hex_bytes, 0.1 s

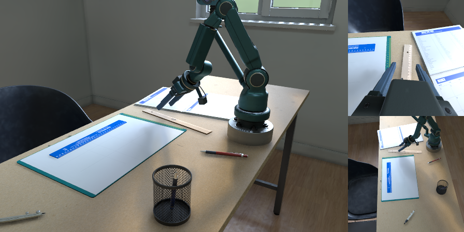R -27 383 1063, -54 72 45, 66 3 75, 56. Camera 439, 0 37 93, 100 -1 0

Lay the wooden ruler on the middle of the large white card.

8008008008008008004D4
